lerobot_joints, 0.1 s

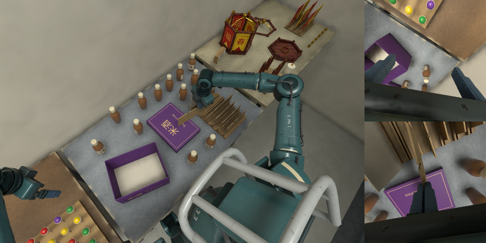R joints 113 43 -123 90 107 -74 -52, 509 -256 182, 1 -1 -100, -100 -4 0, 2. L joints 90 67 -64 83 92 -111 -41, 465 435 319, 6 -11 -99, 85 53 -1, 110. Torso joints 369. Base. Camera 130 135 1008, 38 -29 -88, -54 -84 4
{"right_j1.pos": 112.7, "right_j2.pos": 42.9, "right_j3.pos": -122.5, "right_j4.pos": 90.3, "right_j5.pos": 106.5, "right_j6.pos": -74.0, "right_j7.pos": -52.1, "right_grip.pos": 2, "left_j1.pos": 90.4, "left_j2.pos": 67.3, "left_j3.pos": -64.0, "left_j4.pos": 82.8, "left_j5.pos": 92.2, "left_j6.pos": -111.0, "left_j7.pos": -41.0, "left_grip.pos": 100, "t1.pos": 369.4, "forward.pos": 0.0, "left.pos": 0.0, "turn_left.pos": 0.0}

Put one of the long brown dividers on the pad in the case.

{"right_j1.pos": 114.5, "right_j2.pos": 38.2, "right_j3.pos": -121.0, "right_j4.pos": 93.3, "right_j5.pos": 108.7, "right_j6.pos": -74.3, "right_j7.pos": -42.2, "right_grip.pos": 0, "left_j1.pos": 90.3, "left_j2.pos": 67.3, "left_j3.pos": -64.0, "left_j4.pos": 82.9, "left_j5.pos": 92.3, "left_j6.pos": -110.9, "left_j7.pos": -41.0, "left_grip.pos": 100, "t1.pos": 370.1, "forward.pos": 0.0, "left.pos": 0.0, "turn_left.pos": 0.0}
